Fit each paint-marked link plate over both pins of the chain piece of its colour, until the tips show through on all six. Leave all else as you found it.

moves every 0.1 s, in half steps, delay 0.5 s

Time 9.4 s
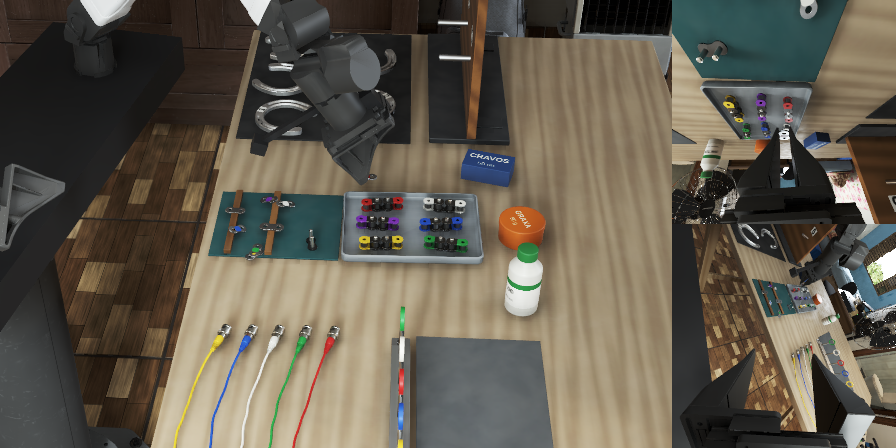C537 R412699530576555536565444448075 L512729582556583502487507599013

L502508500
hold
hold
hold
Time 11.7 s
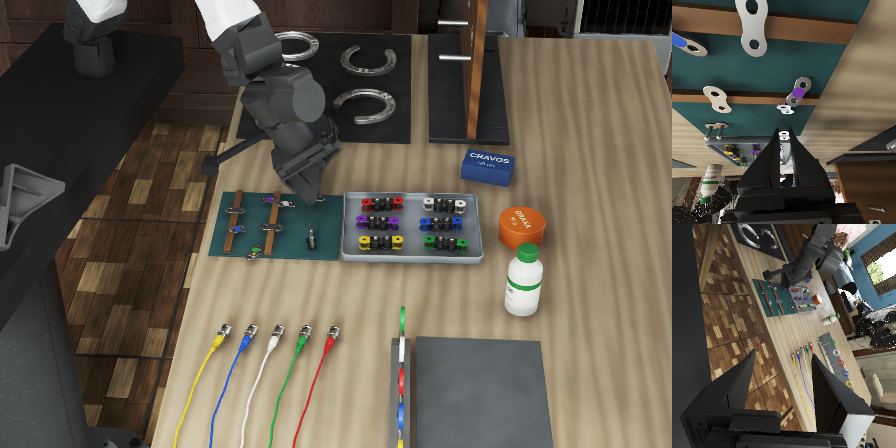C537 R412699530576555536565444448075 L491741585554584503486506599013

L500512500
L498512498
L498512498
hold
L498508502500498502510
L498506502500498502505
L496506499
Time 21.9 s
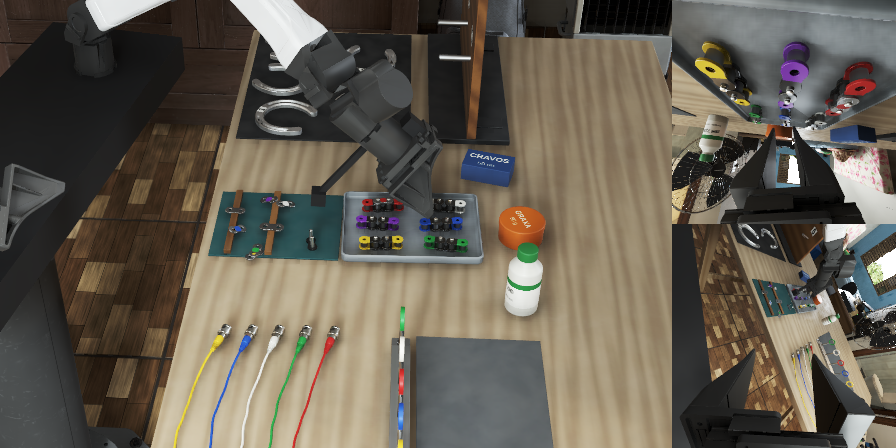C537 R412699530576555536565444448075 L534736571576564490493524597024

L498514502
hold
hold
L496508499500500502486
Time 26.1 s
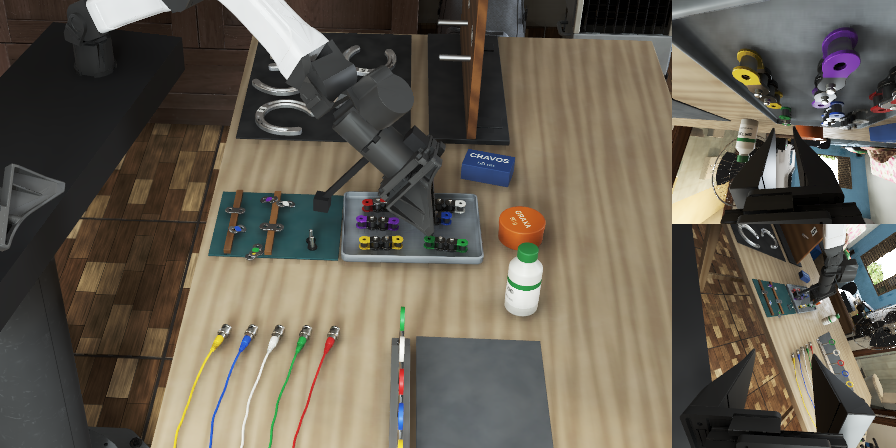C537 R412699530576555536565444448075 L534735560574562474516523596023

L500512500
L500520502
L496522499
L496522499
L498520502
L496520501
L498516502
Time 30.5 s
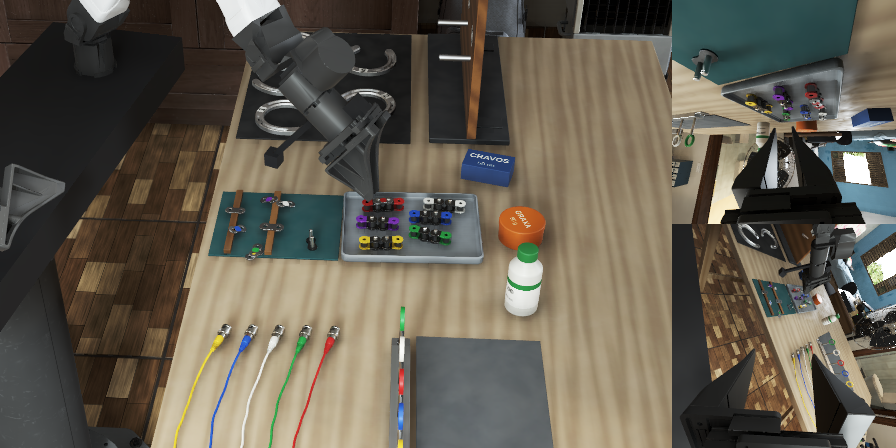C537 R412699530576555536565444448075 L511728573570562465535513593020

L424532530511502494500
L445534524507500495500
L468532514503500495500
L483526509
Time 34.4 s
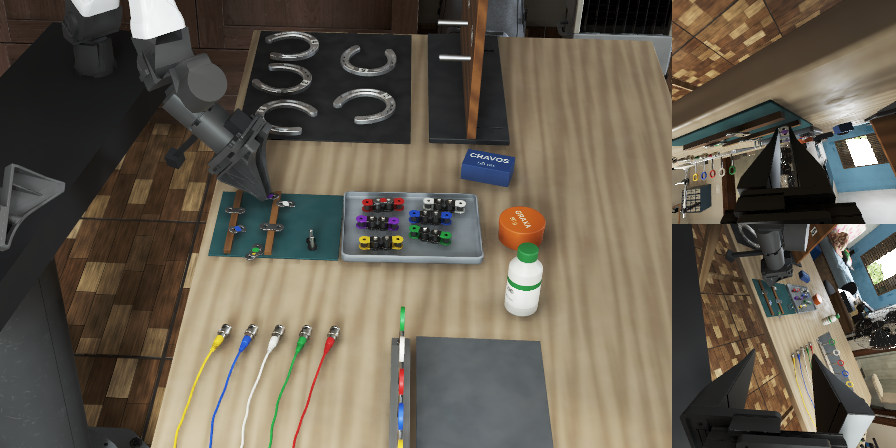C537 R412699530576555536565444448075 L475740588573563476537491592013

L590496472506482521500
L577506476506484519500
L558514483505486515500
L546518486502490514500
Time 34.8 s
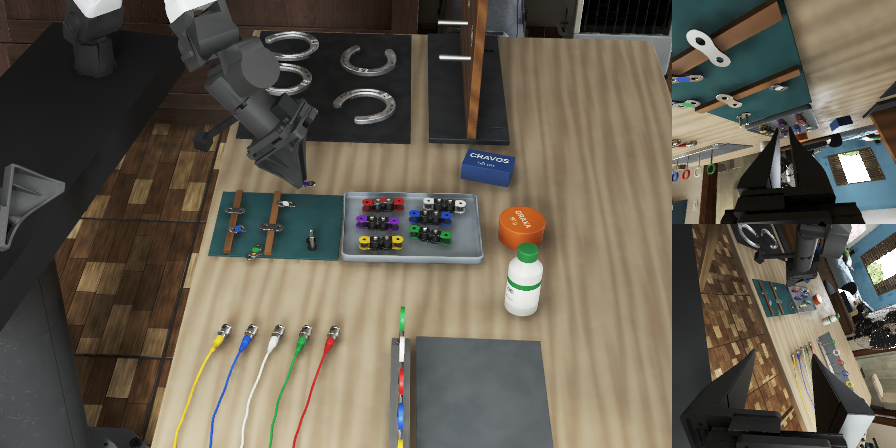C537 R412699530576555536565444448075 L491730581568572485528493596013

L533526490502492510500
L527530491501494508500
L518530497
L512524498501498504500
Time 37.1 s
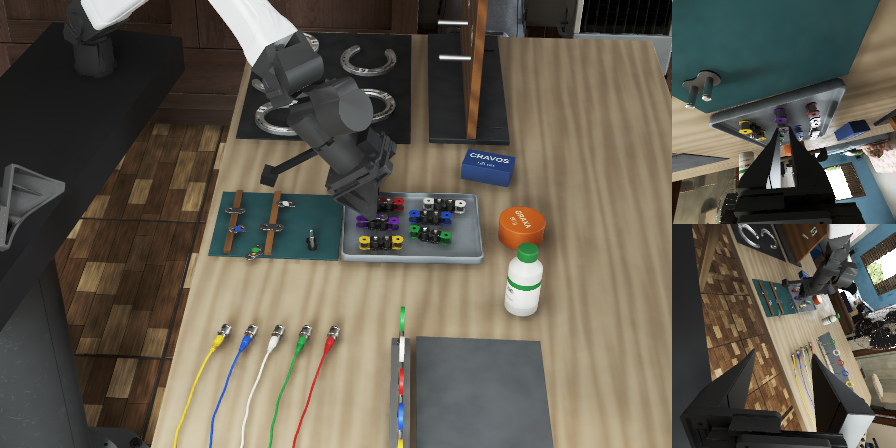C537 R412699530576555536565444448075 L514738572566575496515493599013

L493522507
hold
L489522508503500506500
hold
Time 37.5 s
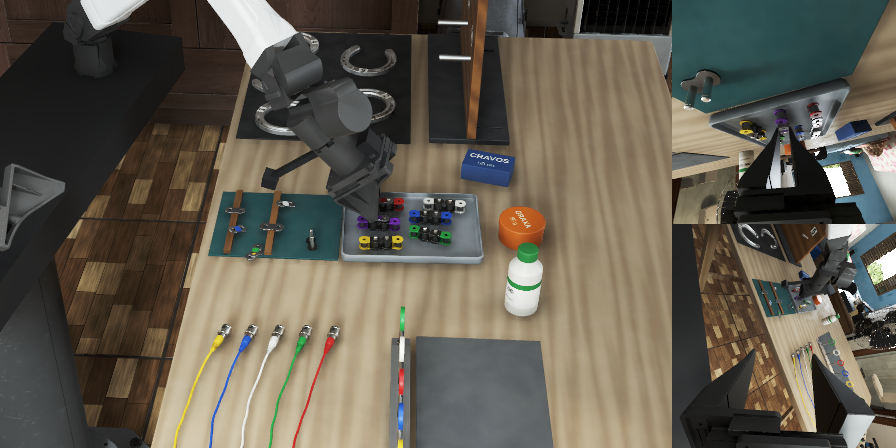C537 R412699530576555536565444448075 L514739571567575495514493599013

hold
L487522506503500506510
L489522508503500506508
hold
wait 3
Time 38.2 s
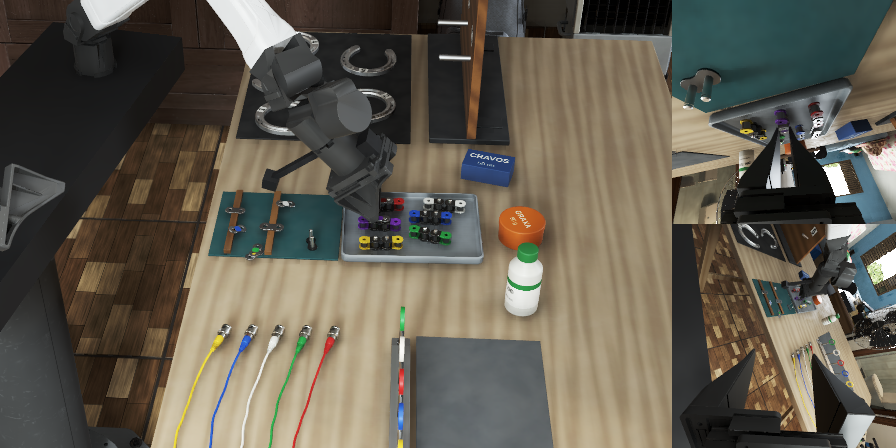C537 R412699530576555536565444448075 L515738571567574495514494599013

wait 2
L487500506
L483478507503500506500
L478448512501494506500
L470422512499486506500
L453410512497478507500
L438416517497470507497
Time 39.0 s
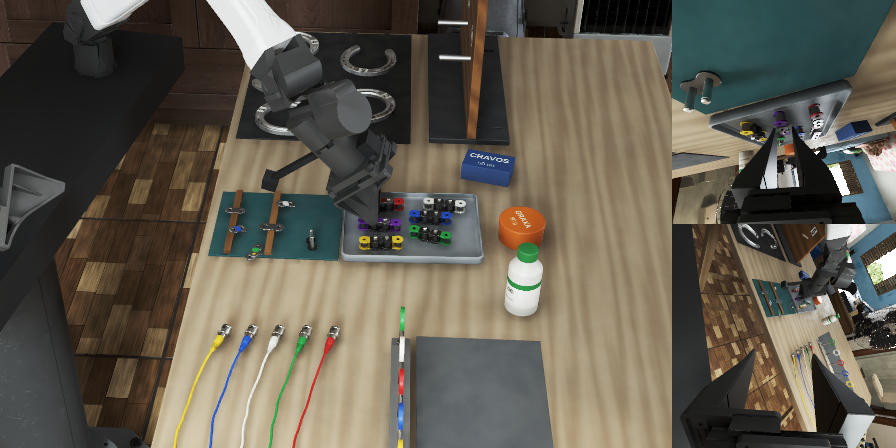C537 R412699530576555536565444448075 L515739571567574495514494599021

L427444525497464507500
L424472528497462509500
L421508533500462510500
L423532534500464510500
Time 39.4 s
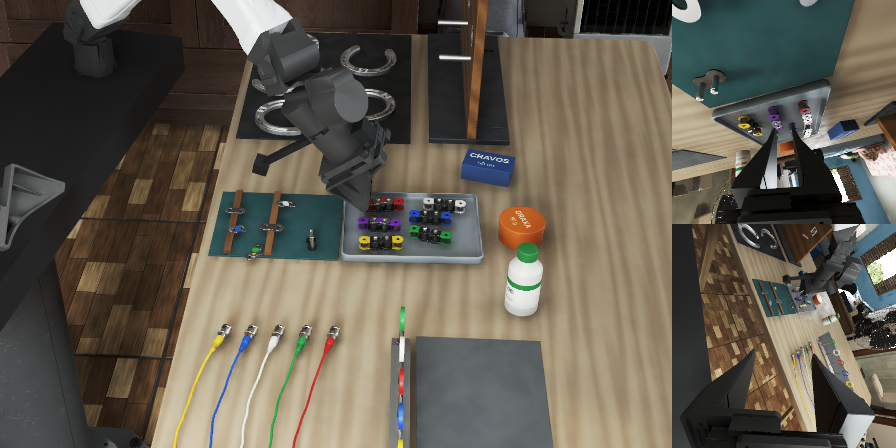C537 R412699530576555536565444448075 L510732574563577500510492599021

L436554530499470508500
L453562523499478504500
L473556517498486500500
L486550511500492500500
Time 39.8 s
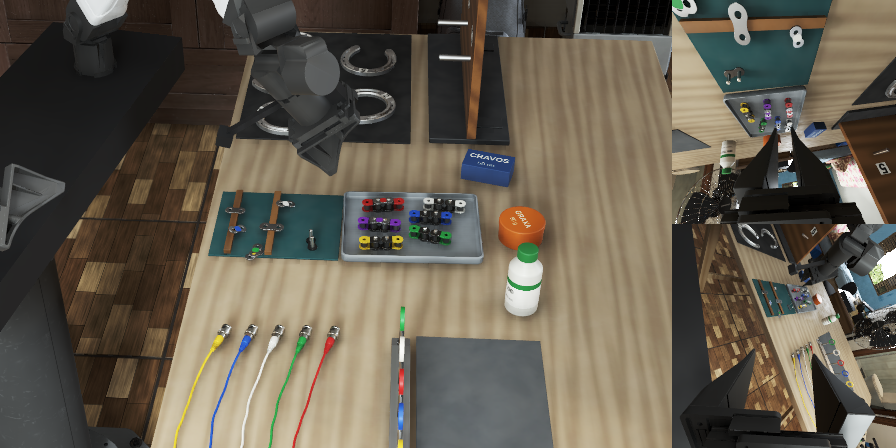C537 R412699530576555536565444448075 L497721578558581511489494599018

L493538505
L496528503
L497522505
L498518502
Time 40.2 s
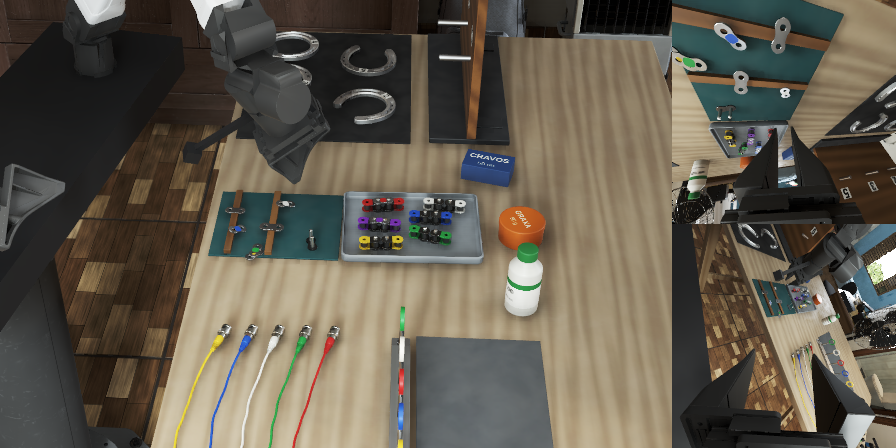C537 R413699530576555535565444448075 L484731583549584522469493595018

hold
hold
hold
hold
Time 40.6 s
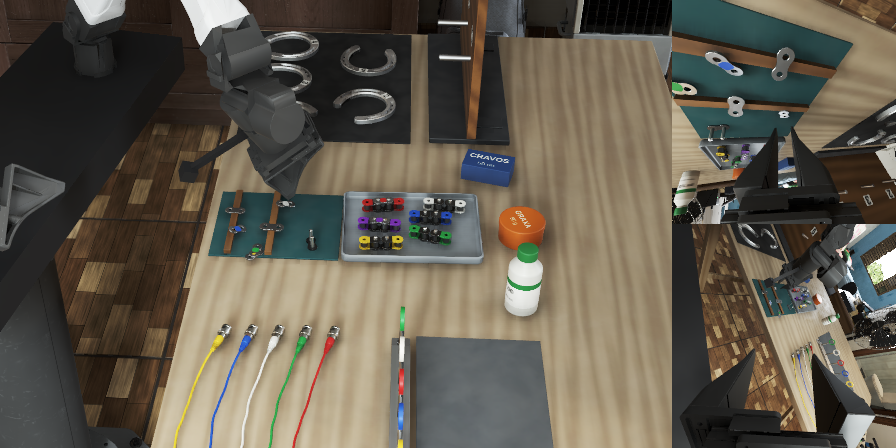C537 R412699530576555536565444448075 L483738584548584523466494594018

hold
L499512504
L499520506
L497522505502500500500
L498518502
L501512504
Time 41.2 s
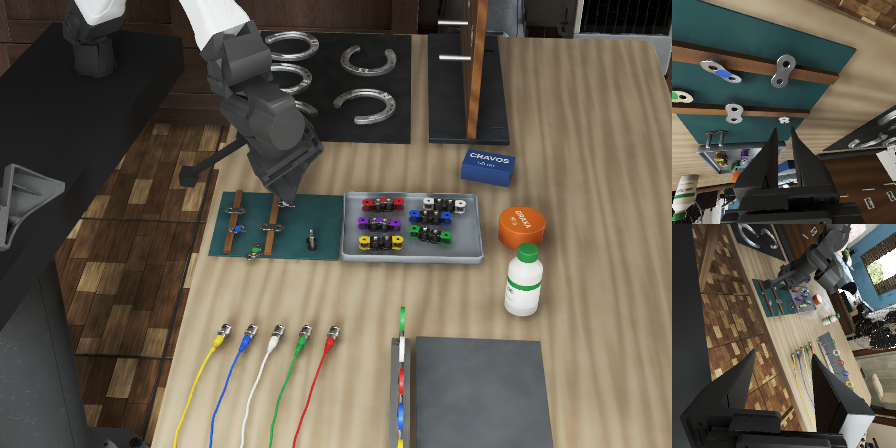C537 R412699530576555536565444448075 L483740584548585523466493594018

hold
hold
L498504502502500500491
hold
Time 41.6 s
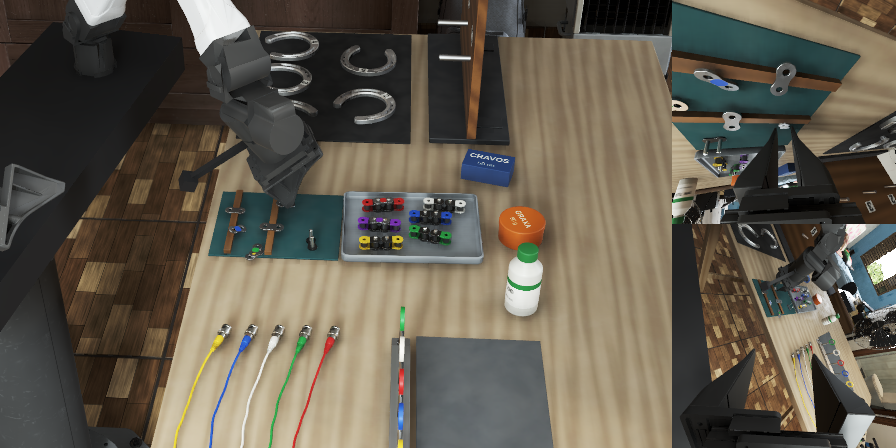C537 R412699530576555536565444448075 L482742585548584524466493594018

hold
L501506504502500500497
hold
L501506504502500502497
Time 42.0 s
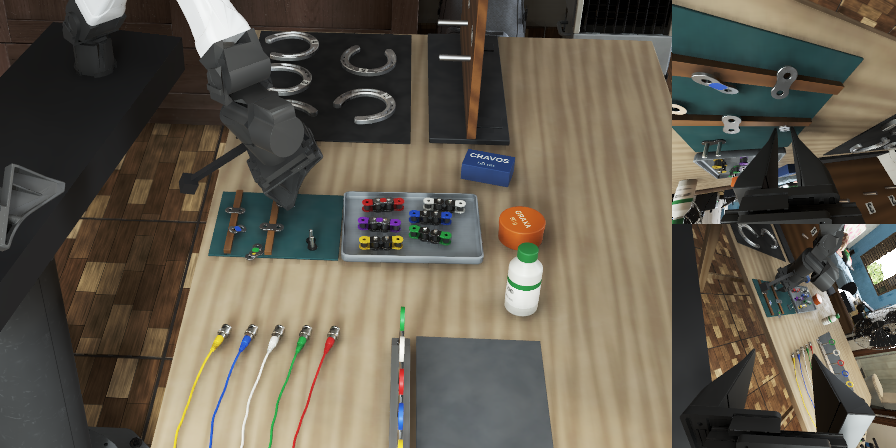C537 R412699530576555536565444448075 L482743585548584524466494594018

L499506504502500502497
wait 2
L506486501500502500500
L518466499500504498500
L546450494499510494500
L577440490498516488500
L604440490495522485500
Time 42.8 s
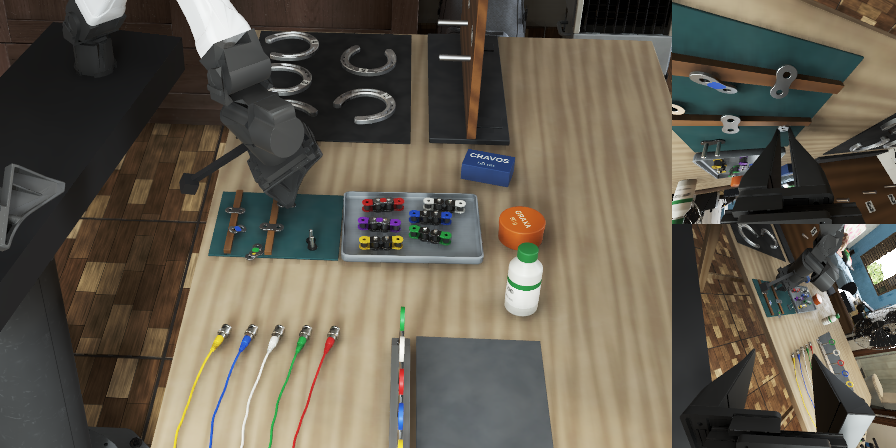C537 R412699530576555536565444448075 L483743585549584524466493594011

L616448491495524483500
L621464493497526482500
L619480495497526482500
L619492497497528482500
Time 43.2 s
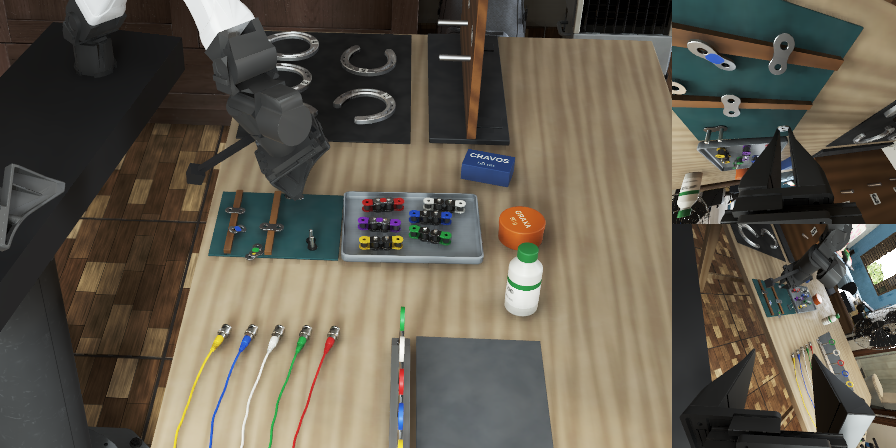C537 R413699530576555536565444448075 L488738585551583522470493595011

L619500497497528482500
L611510498499526484500
L601518498497522484500
L577528500498516488500
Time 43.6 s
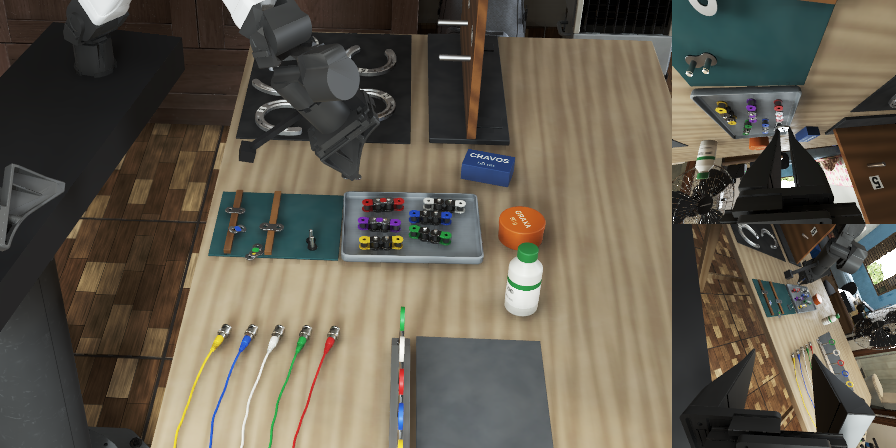C537 R412699530576555536565444448075 L510728583563577510485499599011

L555534502499512492500
L533532504499508496500
L518524501
L508516499
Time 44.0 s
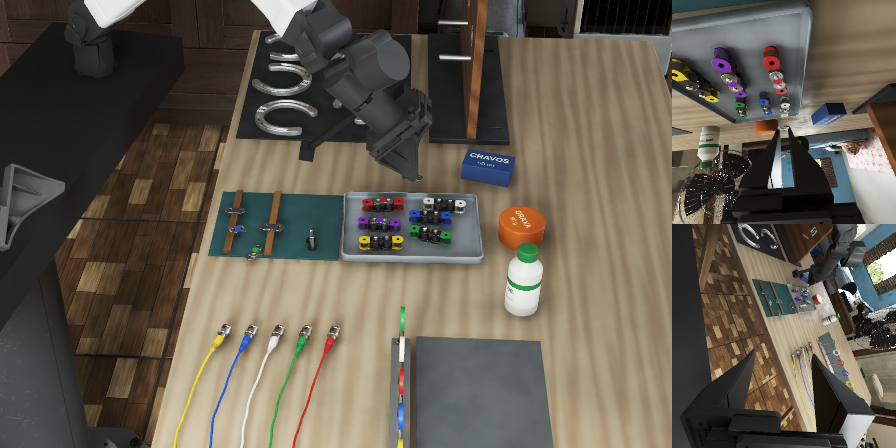C537 R412699530576555536565444448075 L532729583572569497504501600011

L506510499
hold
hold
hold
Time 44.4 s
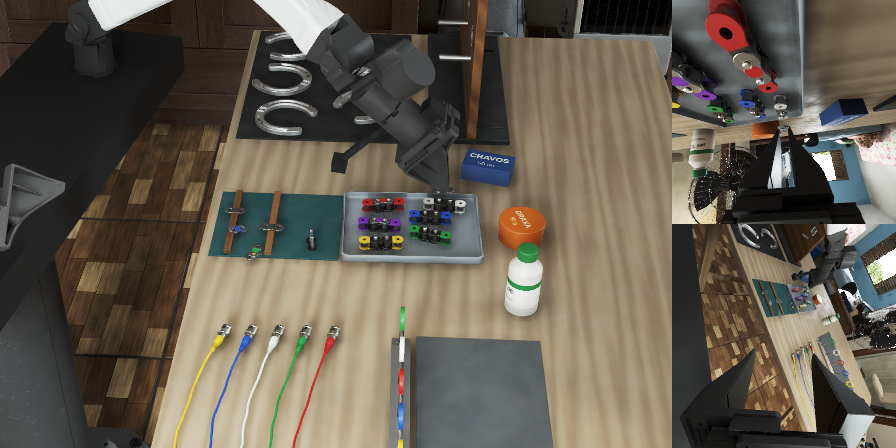C537 R412699530576555536565444448075 L542734583575565490511502599011

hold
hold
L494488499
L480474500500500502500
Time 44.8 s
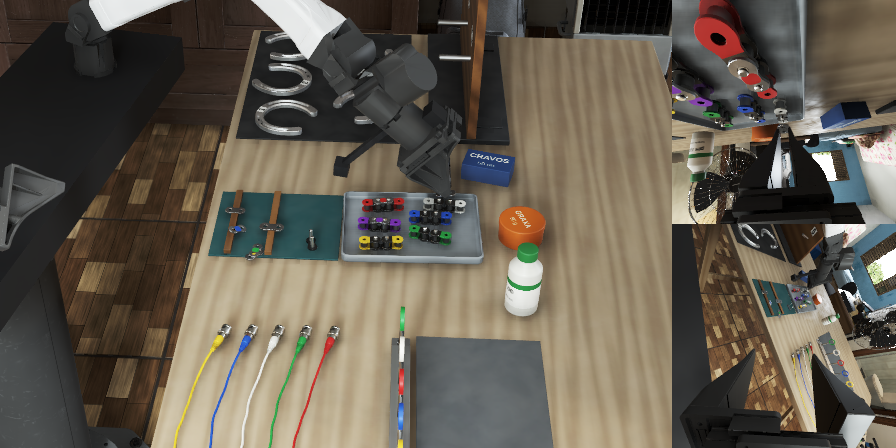C537 R412699530576555536565444448075 L542735583575565490511502599011

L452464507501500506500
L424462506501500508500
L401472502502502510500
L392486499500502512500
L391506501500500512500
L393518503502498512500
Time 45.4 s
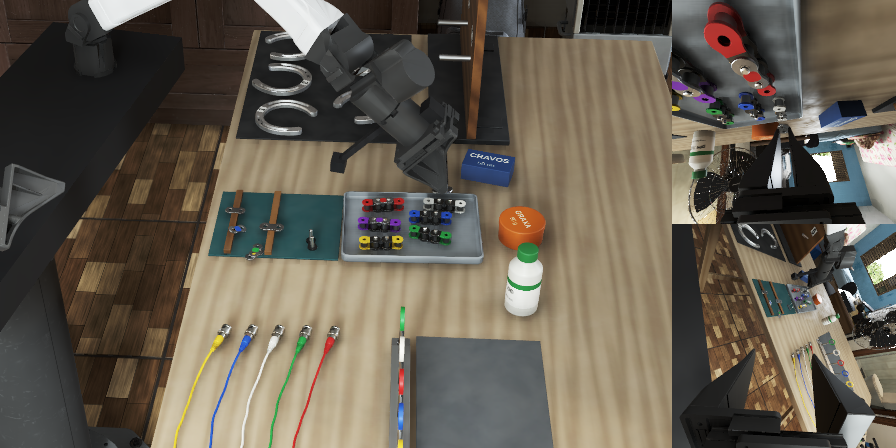C537 R412699530576555536565444448075 L540733583574566491511501599011

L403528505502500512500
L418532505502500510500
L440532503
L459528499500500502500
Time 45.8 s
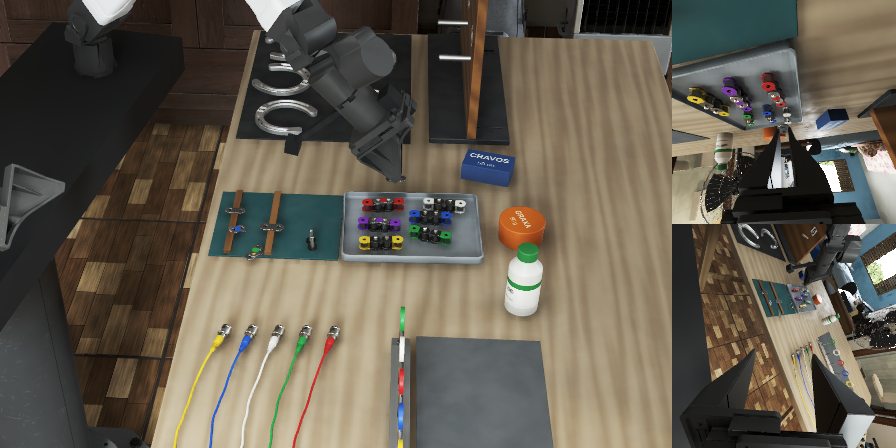C537 R412699530576555536565444448075 L520729583569572490512502599011

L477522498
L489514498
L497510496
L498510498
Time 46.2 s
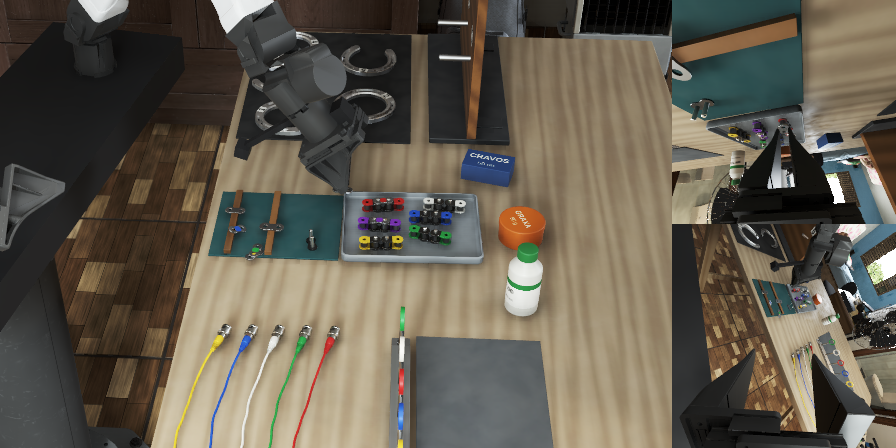C537 R412699530576555535565444448075 L502736584562578492512501599011

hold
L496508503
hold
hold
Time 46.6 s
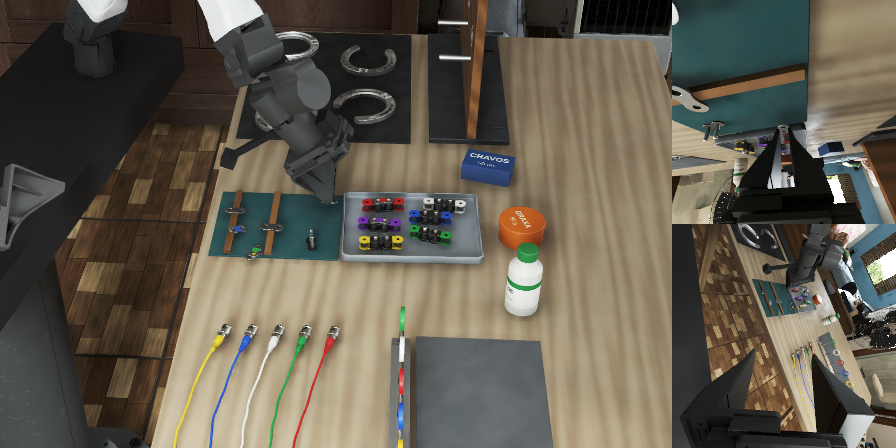C537 R412699530576555536565444448075 L498740584562578491512501599011

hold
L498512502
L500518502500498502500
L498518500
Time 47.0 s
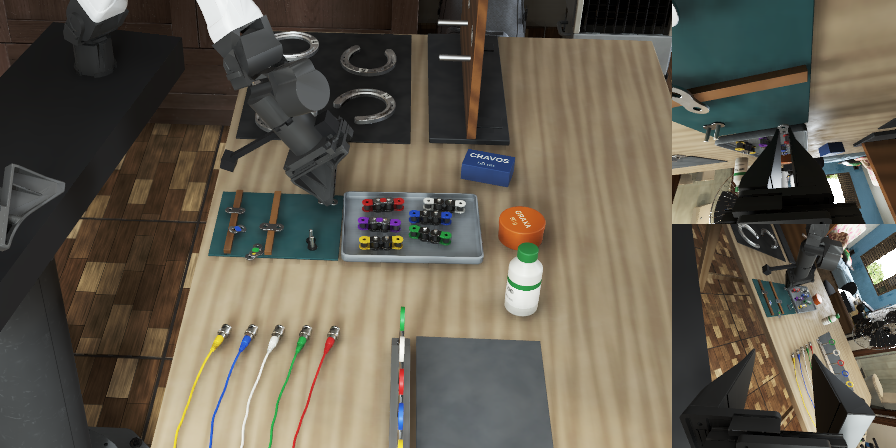C537 R412699530576555536565444448075 L498741584562578491512501599011

L498512498
L500506498
L500508502500500500510
L498508500500500500507
hold
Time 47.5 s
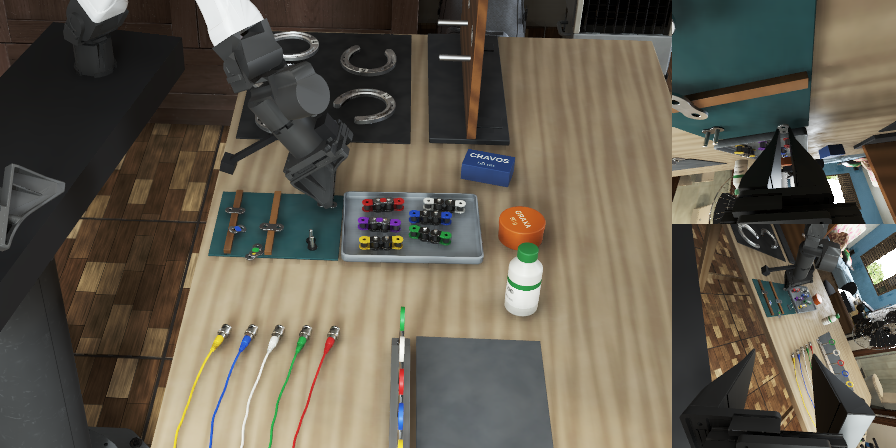C537 R412699530576555536565444448075 L498743584562578492512501599011

hold
L496508503
hold
hold
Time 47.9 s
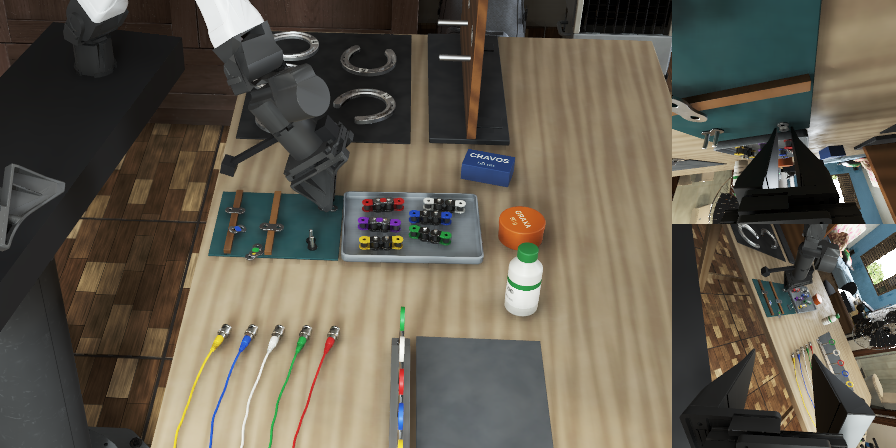C537 R412699530576555536565444448075 L498743584562578491512501599021

hold
L492496503497500494500
L488482502496500487503
L489478504495500485500
L494480499494502487500
L499486496494502491500
L499490496497500492500
L499494496
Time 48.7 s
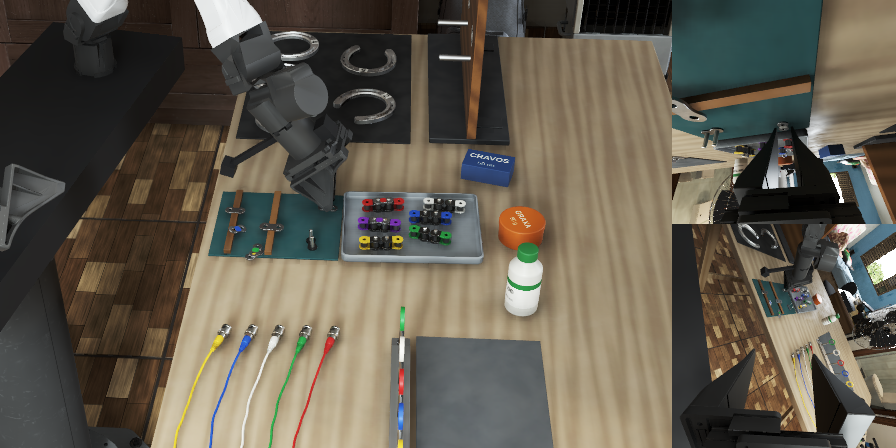C537 R412699530576555536565444448075 L498742584564576490512503599018

hold
hold
hold
hold
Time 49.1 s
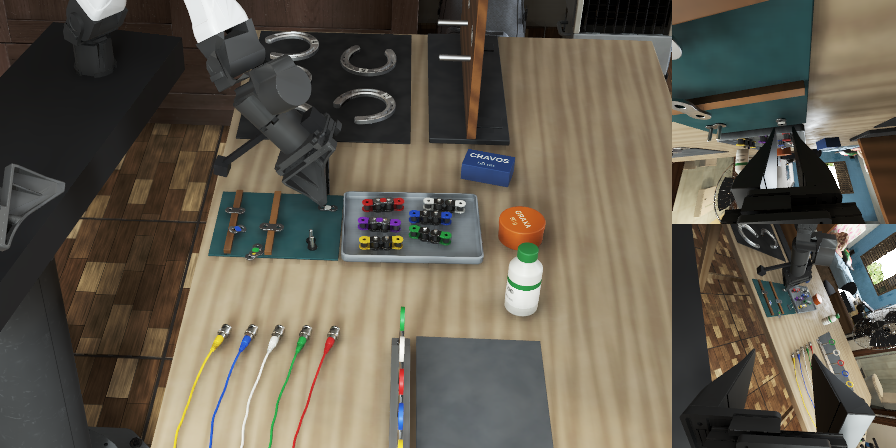C537 R413699530576555535565444448075 L496740584569571488513504599021

L502504500498500498500
L502514500
L499518496498502498500
L498518498
L494518501
L493518505
L495514507500500502500
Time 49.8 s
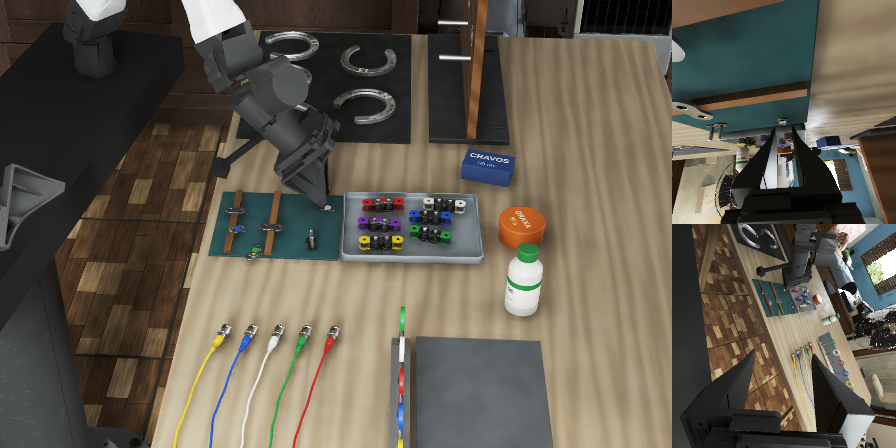C537 R413699530576555535565444448075 L496740584570570488512505599021

hold
hold
hold
hold
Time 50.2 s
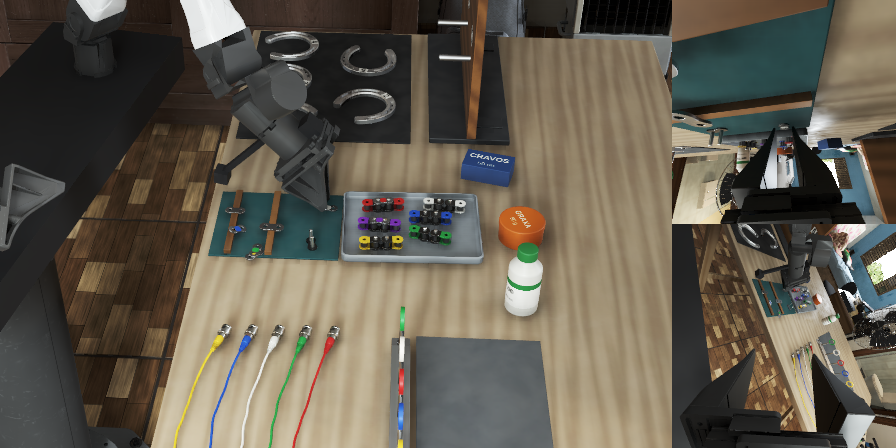C537 R412699530576555536565444448075 L496743584571569486513506599021

L493516505
L491518506501500504490
L491518506
hold
L490518502501502504496
hold
L491518506
hold
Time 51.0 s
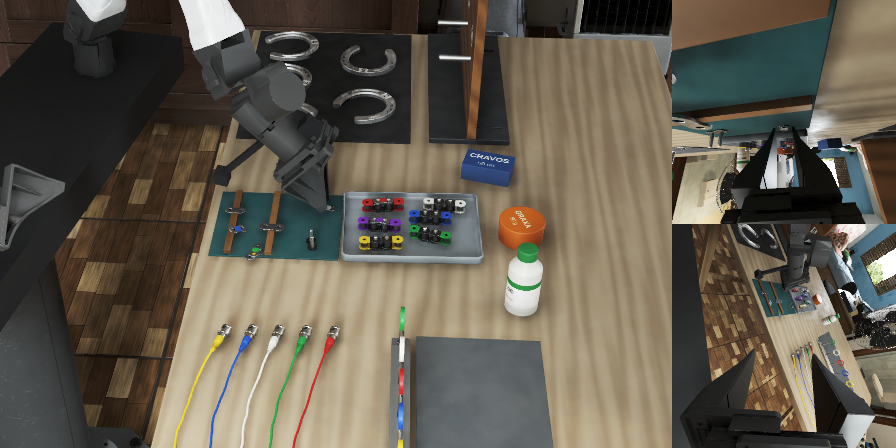C537 R412699530576555536565444448075 L497743585572568487512505599013

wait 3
L495502505
L507482505503502506500
L535462500505502503500
L570444494504502499500
L598436491503502495500
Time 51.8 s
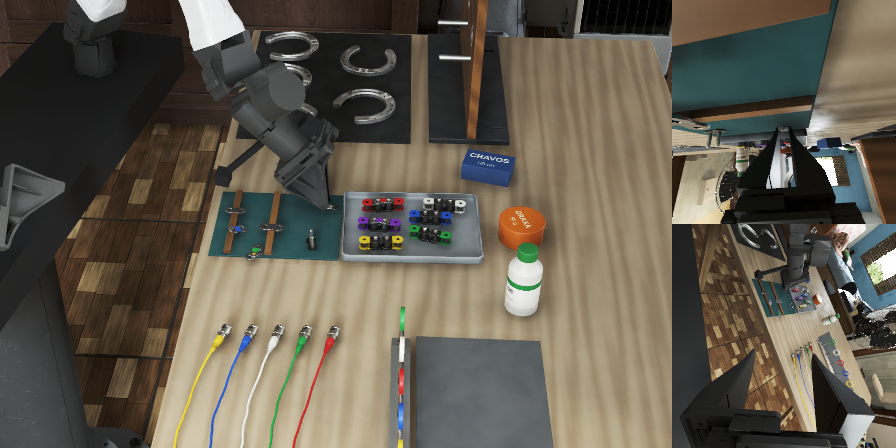C537 R412699530576555536565444448075 L497743584572568486513506599013

L612444490505500493500
L611466494507502495500
L607486497509502496500
L600502500510502498500
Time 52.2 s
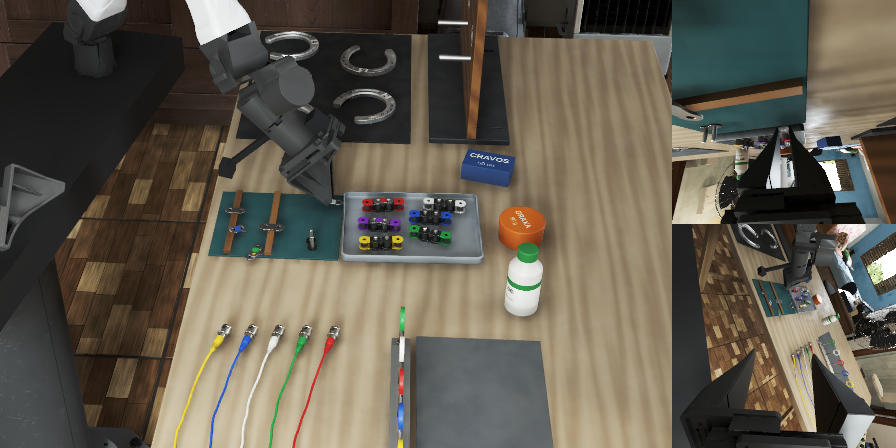C537 R412699530576555536565444448075 L500740585570571488514503599013

L591512500508502499500
L571522501
L551528503504500499500
L529528503
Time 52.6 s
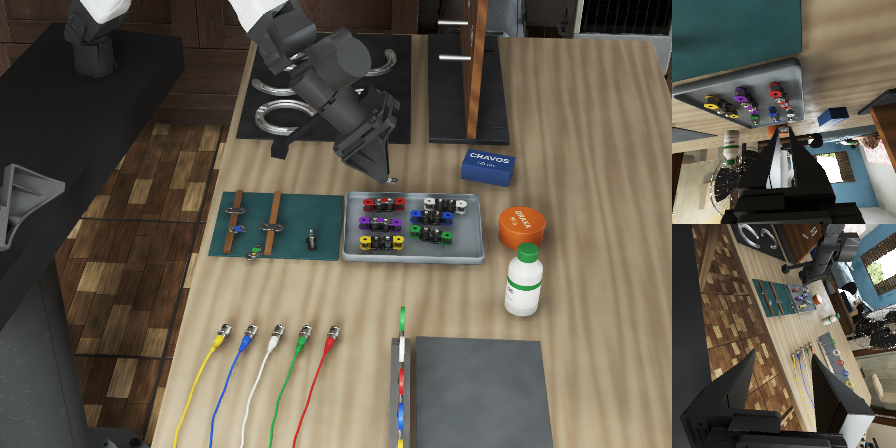C537 R412699530576555536565444448075 L521729583573567489515500599013

L514524501
L505518503502500502500
L502514502
hold
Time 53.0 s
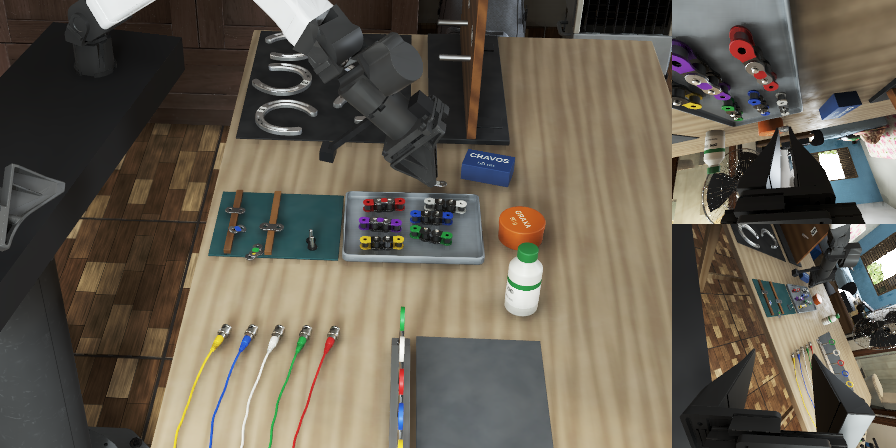C537 R412699530576555536565444448075 L538731583574567491516495599013

hold
hold
hold
hold
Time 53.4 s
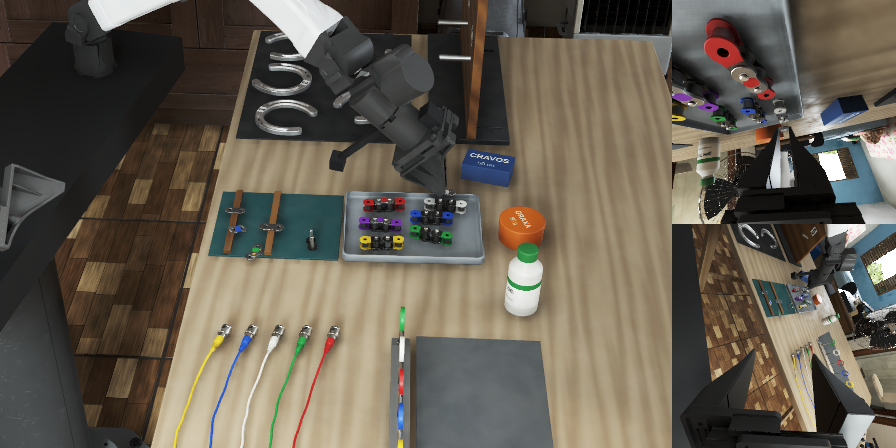C537 R412699530576555535565444448075 L540735583574567492516494599013

L498506502
L496510503502502498500
L497516507
L497514507
L503506504500500500500
L501510504
L498512498
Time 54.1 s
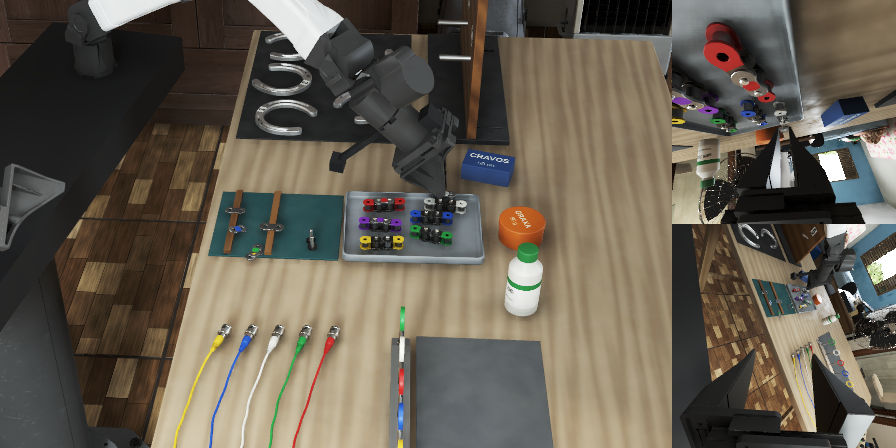C537 R412699530576555536565444448075 L540735582574567492516494599013

L498514500
L499518504
L496522501
hold
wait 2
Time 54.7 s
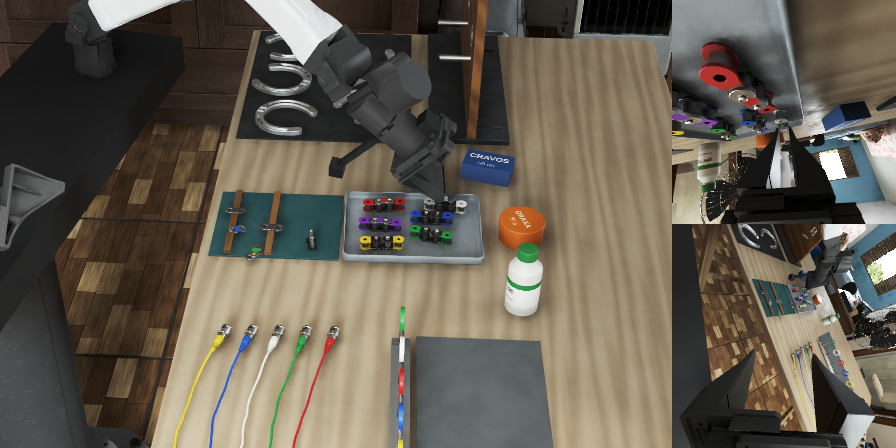C537 R412699530576555536565444448075 L540738583575566492516494598013

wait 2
L493520505503500504510
L493520505503500504507
L493520505
hold
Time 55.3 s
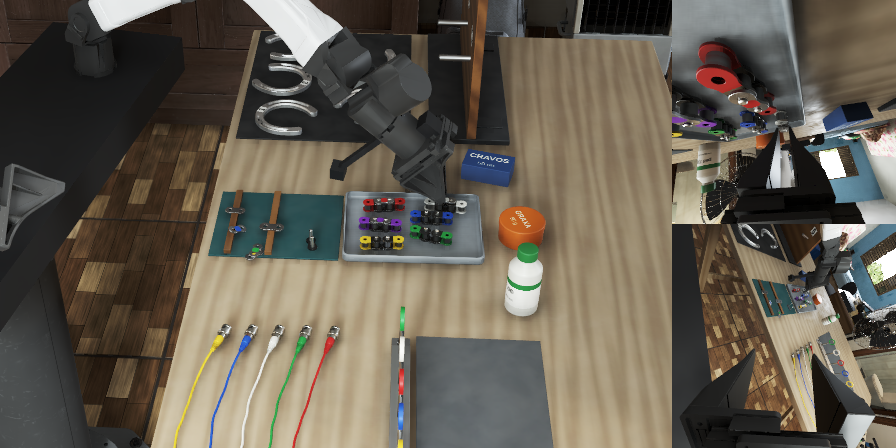C537 R412699530576555536565444448075 L540738583575565492516494599013

L493506505501498504500
L484486501501496504500
L465470498501490508500
L439452491500480510500
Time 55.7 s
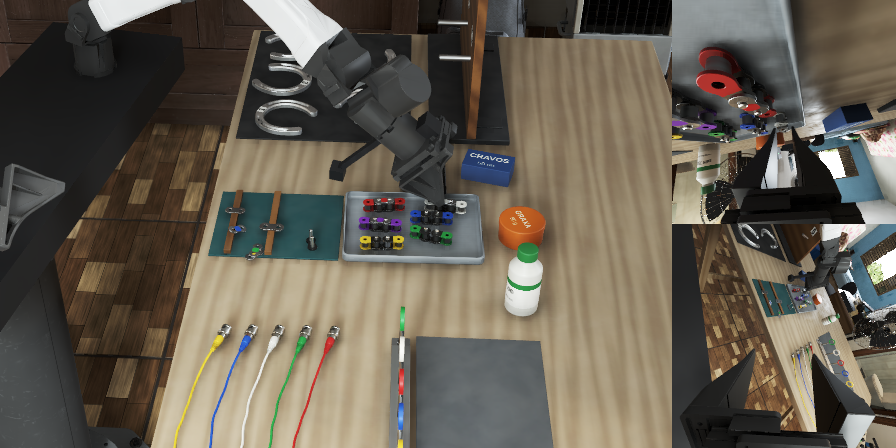C537 R412699530576555536565444448075 L540738583575565492516494599020

L420448482498472513500
L407454478496468513500
L398468478497464515500
L397478480497464515500
L397484480499464514500
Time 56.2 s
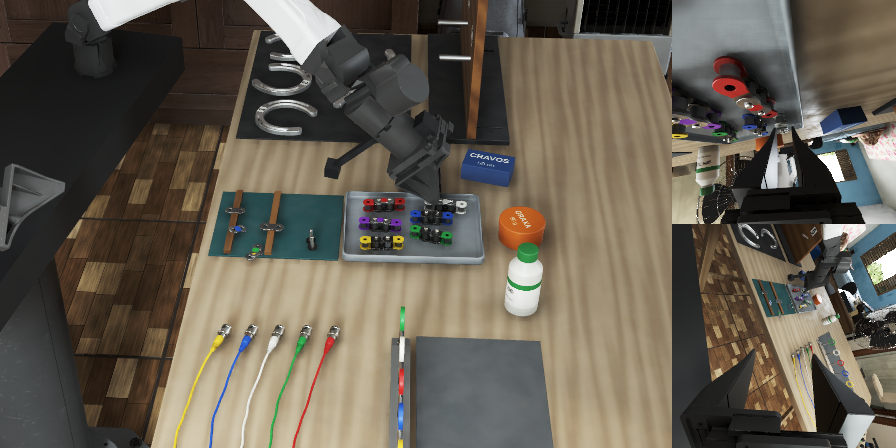C537 R412699530576555536565444448075 L537737583573568494513494599020

L395488478499464514500
L392490475497464515500
L394494476496464513500
L393500481499462514500
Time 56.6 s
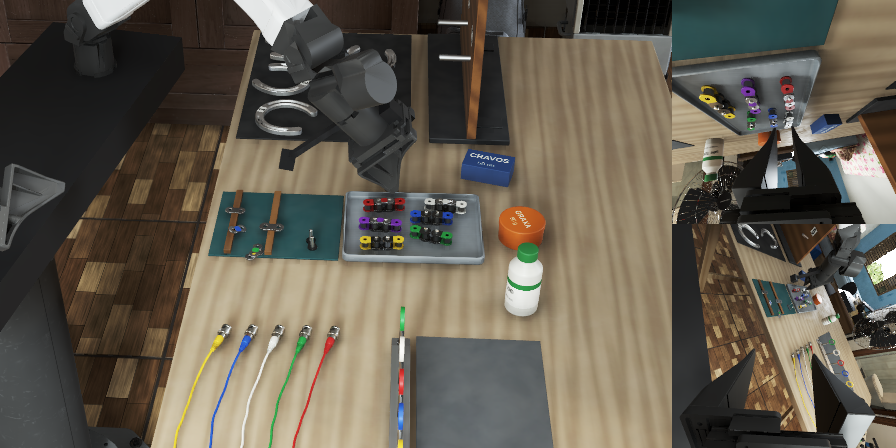C537 R413699530576555535565444448075 L519730579566575507493496600020

L393510479499462514500
L397520480499466514500
L406530484499470514500
L421534488500474512500
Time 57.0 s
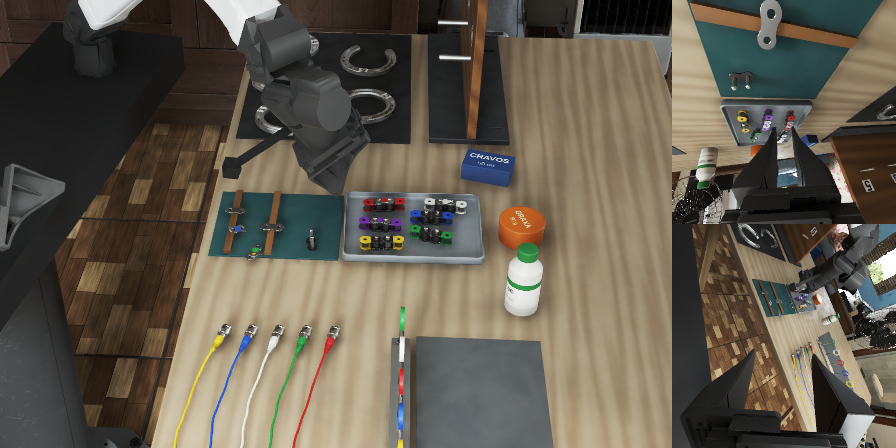C537 R412699530576555536565444448075 L498729574553582521470495595020

L440538493500482510500
L461536497501488506500
L476532502501494504500
L488522502
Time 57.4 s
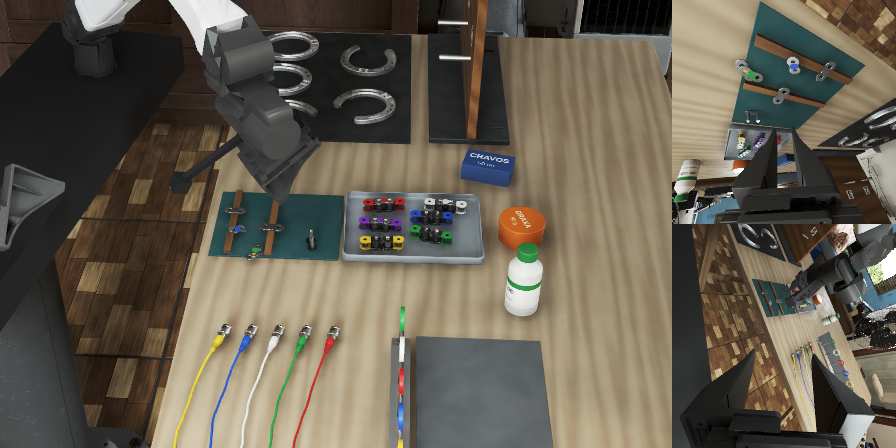C537 R412699530576555536565444448075 L477730570539587531448493585020

L492516503
L496510501
hold
hold
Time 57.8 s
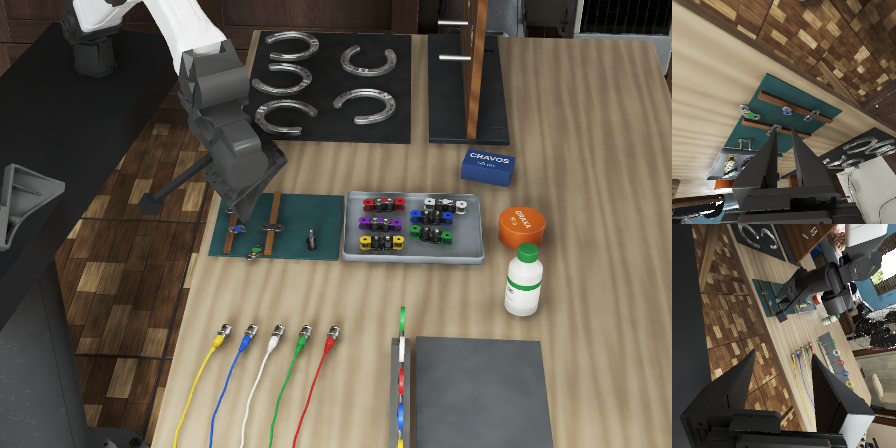C537 R412699530576555536565444448075 L465736568529589534438490578020

hold
hold
hold
L496508501500498502500
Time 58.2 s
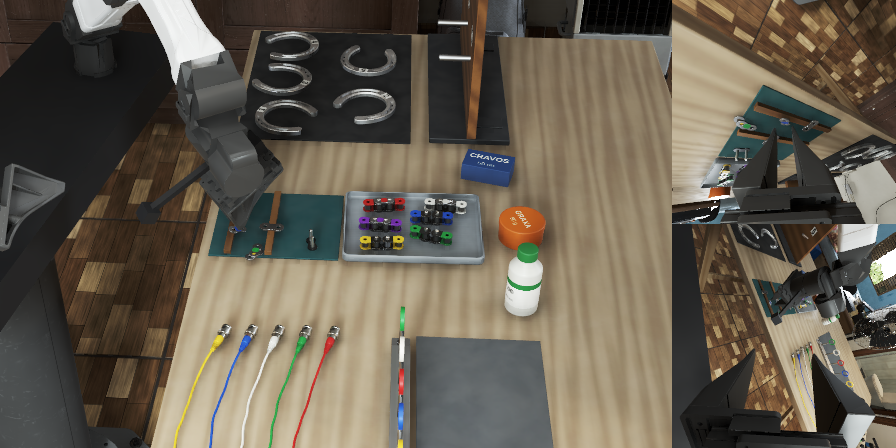C537 R412699530576555536565444448075 L464739568528589535437490577020

L494514503
L492518501
L492518503500500502500
L496516503
L497514505
L494510501
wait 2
